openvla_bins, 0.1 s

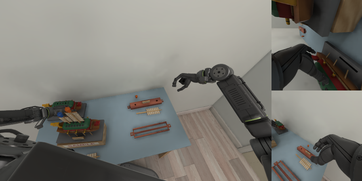R 222 -17 600, -45 70 55, -42 -71 56, 22, tips 13 22 104, 20 57 106, 5 57 105, -8 33 56, -18 33 50. L -469 134 760, -21 -5 98, -98 -4 -21, 61, tips 12 10 103, 13 -89 104, 6 -36 62, -8 -34 55, -18 -32 50. Base. Head 15 52. Camera 789, 0 -61 -79

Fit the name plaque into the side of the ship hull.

128 128 128 128 128 128 69 128 128 128 128 128 128 128 128 128 128 128 128 128 128 128 124 130 125 126 130 127 174 128 124 128 128 134 128 128 128 128 128 128 128 128 128 128 128 128 128 128 128
